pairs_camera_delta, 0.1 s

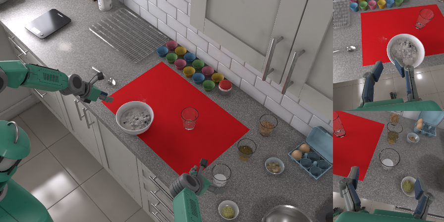R 163 261 1511, 49 2 87, 72 55 -42, 116. L -253 -59 1700, 54 19 82, 67 49 -56, 30. Camera 1493, -1 -61 -79

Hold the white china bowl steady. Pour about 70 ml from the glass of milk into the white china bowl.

done
